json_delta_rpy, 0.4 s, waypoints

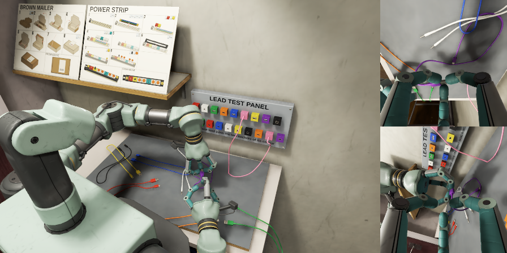R 446 -2 129, 78 62 7, -7 20 -98, 25, tips 0 -21 133, 18 10 133, -18 10 132. L 518 46 107, 5 -13 -99, 74 67 -5, 12, tips 0 12 131, 12 -6 131, -14 -7 132. Base. Camera -73 -357 799, 66 50 -56, 57 -82 -6

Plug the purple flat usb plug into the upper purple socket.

{"right": {"position": {"x": 37.5, "y": 27.2, "z": -7.0}, "rotation": {"roll": -1.5, "pitch": 1.1, "yaw": -13.1}, "thumb": {"thumb_x": 0.0, "thumb_y": -0.5, "thumb_z": 0.0}, "index": {"index_x": 0.0, "index_y": 0.0, "index_z": 0.2}, "middle": {"middle_x": -0.1, "middle_y": 0.8, "middle_z": 0.8}}, "left": {"position": {"x": -0.1, "y": 0.3, "z": 0.1}, "grip": 0.07, "thumb": {"thumb_x": 0.0, "thumb_y": 0.2, "thumb_z": 0.7}, "index": {"index_x": -1.2, "index_y": 0.0, "index_z": -0.3}, "middle": {"middle_x": 2.6, "middle_y": 1.0, "middle_z": -1.5}}, "base": {"forward": -0.1, "left": 0.0, "turn_left": 0.0}}
